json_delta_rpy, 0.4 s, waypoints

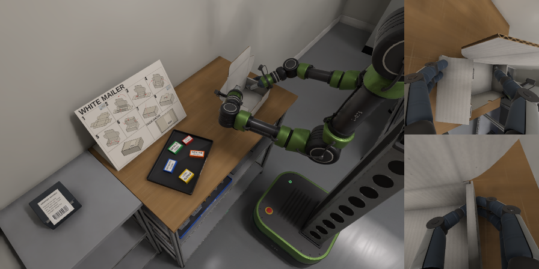R 584 -97 27, 75 12 -65, 10 -99 -6, 5, tips 0 -7 142, 12 14 145, -12 15 146. L 547 135 113, 48 -51 -71, 7 -79 61, 90, tips 0 51 146, 12 -51 147, -12 -61 145. Base. Camera 93 851 929, 40 -46 -79, -75 -66 1

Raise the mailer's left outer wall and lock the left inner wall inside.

{"right": {"position": {"x": -1.4, "y": 1.8, "z": -10.2}, "rotation": {"roll": 0.7, "pitch": -1.9, "yaw": 0.5}, "grip": 0.00, "thumb": {"thumb_x": 0.0, "thumb_y": 8.1, "thumb_z": -3.9}, "index": {"index_x": 0.0, "index_y": -10.6, "index_z": -3.9}, "middle": {"middle_x": 0.0, "middle_y": -11.6, "middle_z": -4.3}}, "left": {"position": {"x": -0.1, "y": 14.6, "z": -11.2}, "rotation": {"roll": -1.0, "pitch": 0.3, "yaw": -0.3}, "grip": 0.64, "thumb": {"thumb_x": 0.0, "thumb_y": -0.5, "thumb_z": -0.1}, "index": {"index_x": 0.0, "index_y": 1.0, "index_z": -0.1}, "middle": {"middle_x": 0.0, "middle_y": 19.8, "middle_z": 2.3}}, "base": {"forward": 0.0, "left": -0.1, "turn_left": 0.0}}
